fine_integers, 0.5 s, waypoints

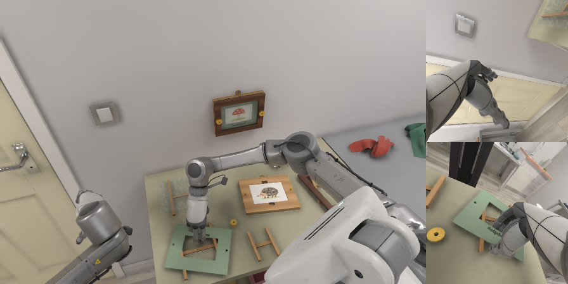R 503 125 20, 2 -2 -100, -90 43 -3, 38, tips 14 23 134, 26 77 135, 7 78 135, -11 45 63. L 531 467 197, 17 56 -81, -98 10 -14, 104, tips 9 10 133, 25 -112 135, 7 -113 135, -11 -113 131. Base. Camera -47 205 898, 74 -18 -65, -27 -96 -4
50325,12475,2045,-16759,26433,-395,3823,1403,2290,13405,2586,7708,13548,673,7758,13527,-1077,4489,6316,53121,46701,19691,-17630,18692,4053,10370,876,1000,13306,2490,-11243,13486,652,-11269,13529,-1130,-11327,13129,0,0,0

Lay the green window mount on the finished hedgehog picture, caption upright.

50312,12492,4064,-16761,26433,-391,2350,1407,3106,13289,2544,7391,13493,653,7358,13413,-1078,4580,6061,53117,46710,19690,-17622,18691,4070,10370,877,987,13311,2492,-11248,13484,652,-11251,13532,-1136,-11323,13129,5,-13,2
